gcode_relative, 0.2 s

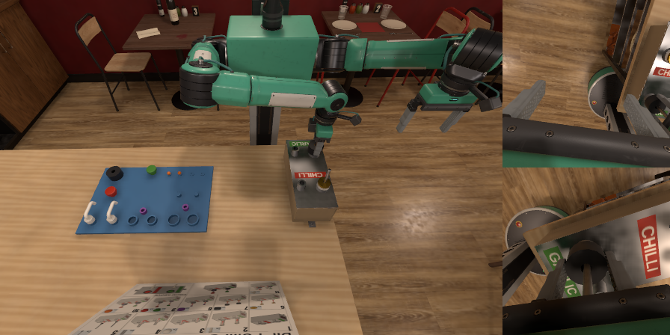R 406 162 142, 0 0 -100, 99 -12 0, 53. L 501 401 317, 0 0 -100, 0 -100 0, 110. Base. Camera 987 -64 758, -62 -1 -79, -1 100 -1

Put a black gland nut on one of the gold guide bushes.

T1 G91 G1 X0.5 Y0.3 Z-3.5 A0.0 B0.0 C0.0 S42.9
